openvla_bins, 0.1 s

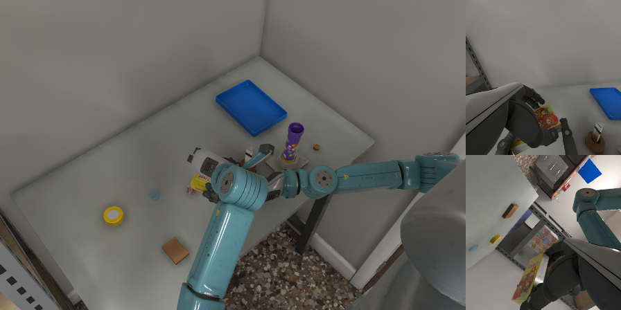R -28 52 928, -87 -44 24, -49 62 -61, 84, tips 15 -7 124, 22 97 125, 4 87 125. L -32 24 939, 18 11 98, 89 41 -21, 56, tips 16 -20 124, 21 -95 125, 3 -85 128. Base. Camera 940, 6 -61 -79

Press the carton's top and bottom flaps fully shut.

128 130 126 128 127 127 184 128 128 128 128 128 128 128 128 128 128 130 126 128 128 128 109 128 128 128 128 128 128 128 128 128 128 128 128
